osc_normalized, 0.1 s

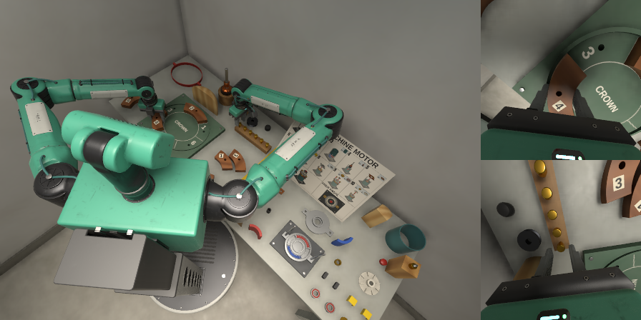R 576 -226 74, 0 1 -100, -77 64 1, 33. L 567 183 48, 0 0 -100, 0 -100 0, 49. Base. Camera -146 -245 1015, 47 0 -88, 8 -100 4

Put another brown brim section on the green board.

[-0.001, -0.002, -0.012, 0.000, 0.000, 0.000, 0.41, -0.001, 0.000, -0.014, 0.000, 0.000, 0.000, 0.29, 0.000, 0.000, 0.000]
